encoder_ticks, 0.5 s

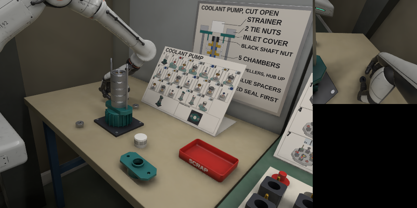R joints 3 47 78 8 90 -157, 632 83 15, -1 0 -100, -37 93 0, 18, tips 24 39 154, 24 94 156, 9 62 106, -14 57 94, -30 55 85. Torso joints 437. Base. Camera 46 -711 457, 68 61 -41, 69 -72 7
2082,2580,2941,2136,3074,266,18,24,39,154,24,94,156,9,62,106,-14,57,94,-30,55,85,437,0,0,2048

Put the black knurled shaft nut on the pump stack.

2082,2582,2944,2141,3066,265,15,24,42,154,24,92,156,9,62,106,-14,57,93,-29,55,85,437,0,0,2048
